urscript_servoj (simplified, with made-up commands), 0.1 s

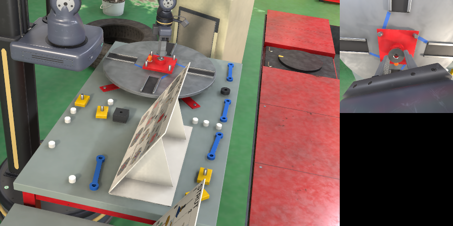R joints -21 40 104 1 36 1, 419 139 122, -1 1 -100, 33 -94 -1, 43. Torso joints 584. Base. Camera 710 -1619 1011, -11 82 -56, 98 19 9
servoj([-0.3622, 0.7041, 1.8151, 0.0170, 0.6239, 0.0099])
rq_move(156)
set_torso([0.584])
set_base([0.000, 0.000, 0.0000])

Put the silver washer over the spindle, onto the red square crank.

servoj([-0.3584, 0.7113, 1.8149, 0.0182, 0.6159, 0.0061])
rq_move(178)
